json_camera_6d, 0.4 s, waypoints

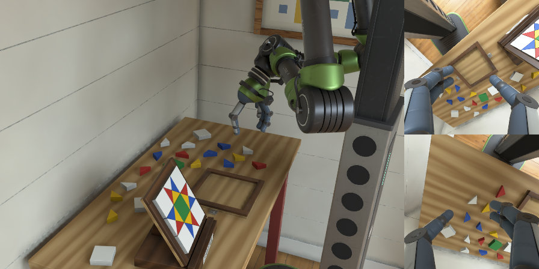R 218 -97 1686, -2 90 44, 9 44 -89, 66, tips 0 -42 145, 12 41 147, -12 41 147. L 140 -20 1312, -3 89 45, -90 16 -39, 65, tips 0 42 146, 12 -40 147, -12 -40 147. Base. Camera 846, 3 -89 -45
{"right": {"position": [0.218, -0.097, 1.686], "rotation": [0.996, -0.019, 0.089, 0.089, 0.444, -0.892], "gripper": 0.066, "thumb": [0.000, -0.042, 0.145], "index": [0.012, 0.041, 0.147], "middle": [-0.012, 0.041, 0.147]}, "left": {"position": [0.140, -0.020, 1.312], "rotation": [0.425, 0.416, -0.804, -0.905, 0.164, -0.393], "gripper": 0.065, "thumb": [0.000, 0.042, 0.146], "index": [0.012, -0.040, 0.147], "middle": [-0.012, -0.040, 0.147]}, "base": [0.000, 0.000, 0.000]}

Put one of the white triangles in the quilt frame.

{"right": {"position": [0.217, -0.097, 1.686], "rotation": [0.996, -0.019, 0.089, 0.088, 0.445, -0.891], "gripper": 0.066, "thumb": [0.000, -0.043, 0.145], "index": [0.012, 0.041, 0.146], "middle": [-0.012, 0.041, 0.146]}, "left": {"position": [0.139, -0.020, 1.312], "rotation": [0.425, 0.416, -0.804, -0.905, 0.164, -0.393], "gripper": 0.065, "thumb": [0.000, 0.042, 0.146], "index": [0.012, -0.041, 0.147], "middle": [-0.012, -0.041, 0.147]}, "base": [0.084, 0.001, 0.111]}
